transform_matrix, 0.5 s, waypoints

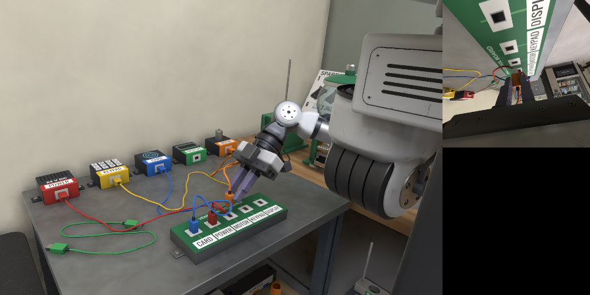R 535 -12 932, -1 71 -71, -100 -1 0, 18. Base. Camera 75 409 1286, 72 -59 -36, -62 -78 3
matrix: 0.004 -1.000 -0.005 0.535 -0.706 -0.007 0.708 -0.012 -0.708 0.001 -0.706 0.932; gripper: 0.018
base: 0.000 0.000 0.000

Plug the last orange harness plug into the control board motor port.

matrix: 0.007 -1.000 -0.003 0.534 -0.712 -0.007 0.702 -0.013 -0.702 -0.003 -0.712 0.924; gripper: 0.000
